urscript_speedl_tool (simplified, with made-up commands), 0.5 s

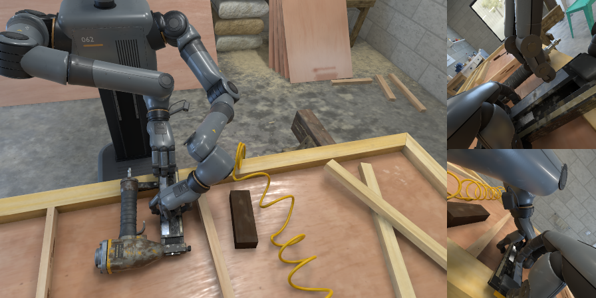R -109 673 549, 1 94 -34, 23 -33 -91, 45, tips 17 16 124, 26 77 124, 6 78 124, -15 78 121. L -85 736 435, -9 99 -8, 93 11 36, 33, tips 15 -14 113, 27 -82 117, 6 -45 64, -14 -42 57. Camera 1512, 6 72 69, 100 -9 0

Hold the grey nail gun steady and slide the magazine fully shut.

right: speedl(in_tool([0.006, 0.011, 0.006, 0.01, -0.02, 0.05]), a=5)
right: rq_move(141)
right: set_thumb([0.000, 0.000, 0.000])
right: set_index([0.000, 0.000, 0.000])
right: set_middle([0.000, 0.000, 0.000])
right: set_ring([0.000, 0.000, 0.000])
left: speedl(in_tool([0.001, -0.001, -0.002, 0.00, 0.00, 0.00]), a=5)
left: rq_move(207)
left: set_thumb([0.003, 0.000, -0.002])
left: set_index([0.000, 0.000, 0.000])
left: set_middle([0.000, 0.000, 0.000])
left: set_ring([0.000, 0.000, 0.000])
